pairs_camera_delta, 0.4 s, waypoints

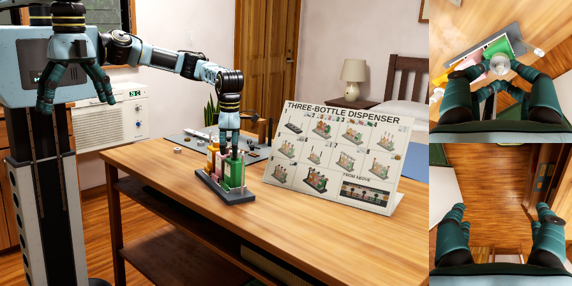R -276 -83 789, -1 95 31, 74 -20 64, 112, tips 19 -66 131, 19 66 131, -19 66 131, -19 -66 131. L 44 29 1227, 0 95 31, -6 31 -95, 24, tips 19 19 130, 19 -21 131, -19 -5 125, -19 5 125. Base. Camera 548, 1 -95 -31

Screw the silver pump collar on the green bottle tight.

R: position x=+0 y=+0 z=+0 | L: position x=+5 y=-3 z=+11 rotation rx=-0.3 ry=+37.5 rz=+11.7 grip=-15 thumb thumb_x=-1 thumb_y=-26 thumb_z=-14 index index_x=+0 index_y=+42 index_z=-27 middle middle_x=+0 middle_y=+23 middle_z=-16 ring ring_x=+0 ring_y=-22 ring_z=-16 | base forward=+0 left=+0 turn_left=+0.0
